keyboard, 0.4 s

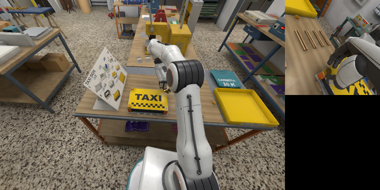R 172 597 552, 3 100 -5, 50 -6 -86, 29, tips 21 41 176, 34 92 178, 9 92 178, -14 57 94, -31 56 84. Base. Head 11 51. Camera 708, 0 78 63, 100 0 0

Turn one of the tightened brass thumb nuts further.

> f15 s1 x1
